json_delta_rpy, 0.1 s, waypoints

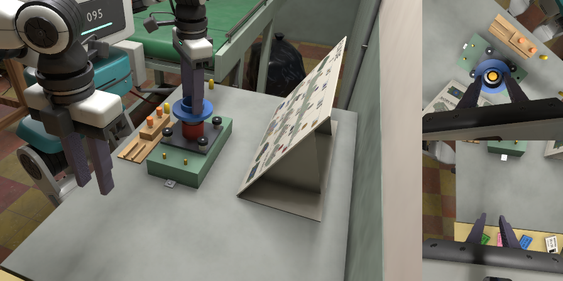R 469 -321 188, 0 0 -100, 99 17 0, 35. L 427 16 155, 0 0 -100, -82 57 0, 57. Base. Camera 836 -555 577, -42 68 -61, 84 54 2

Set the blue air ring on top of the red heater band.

{"right": {"position": {"x": -0.3, "y": 0.2, "z": -0.1}, "rotation": {"roll": 0.4, "pitch": 0.0, "yaw": 0.0}}, "left": {"position": {"x": -0.1, "y": 0.0, "z": -10.5}, "rotation": {"roll": -0.2, "pitch": -0.1, "yaw": -0.4}, "grip": 0.36}, "base": {"forward": 0.5, "left": 0.0, "turn_left": 0.0}}
